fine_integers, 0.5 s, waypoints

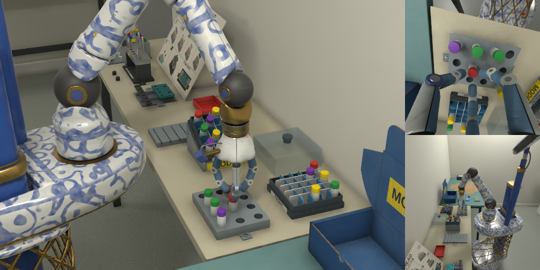R 268 -335 84, 0 0 -100, 59 81 0, 29, tips 0 -22 147, 19 11 147, -19 11 147. Base. Camera -450 -1193 818, 52 71 -47, 80 -60 -2
26791,-33539,8360,-9687,-29850,-30,2884,0,-2247,14689,1939,1126,14694,-1930,1131,14669,0,0,0

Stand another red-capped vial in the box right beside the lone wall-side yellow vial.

26578,-33486,6649,-9723,-29809,-57,2952,0,-2257,14689,1943,1139,14690,-2003,1208,14632,3,-11,-1
